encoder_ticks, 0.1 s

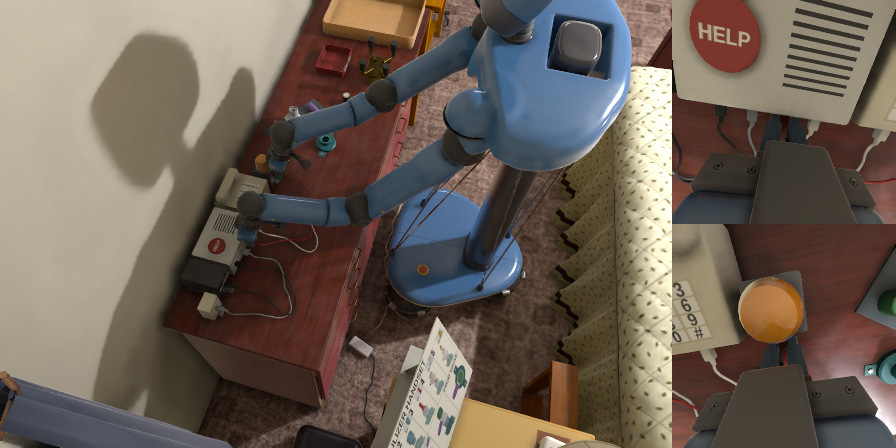R joints -40 63 30 -7 -87 40, 618 204 49, 17 -1 -98, 0 -100 1, 13. L joints 26 40 76 4 -107 -24, 619 460 48, 17 0 -99, 0 -100 0, 13. Torso joints 529. Base. Camera 113 1090 1470, 17 -46 -87, -96 -29 -3
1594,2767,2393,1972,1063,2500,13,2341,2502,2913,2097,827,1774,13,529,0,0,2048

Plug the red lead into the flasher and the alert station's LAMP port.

1600,2804,2313,1963,1127,2501,0,2338,2510,2896,2102,855,1775,0,530,1,0,2048
